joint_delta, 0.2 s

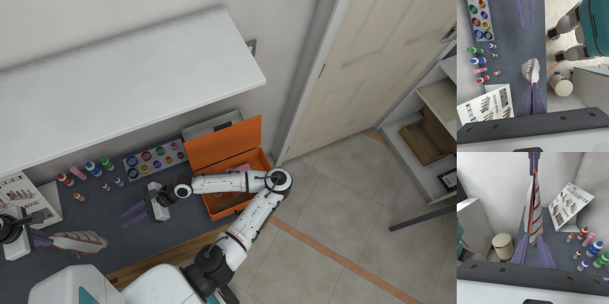R joints 57 81 -66 135 116 -30 -35, 375 -97 237, 27 85 -45, 93 -35 -9, 24. L joints 129 24 -101 89 125 -97 -40, 427 92 368, 0 1 -100, -97 23 0, 2. Torso joints 357. Base. Camera -14 -242 1281, 31 -26 -91, -65 -76 -1

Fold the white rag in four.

R560474447502485488516500 L498501499504498503501501 T503 B500500500
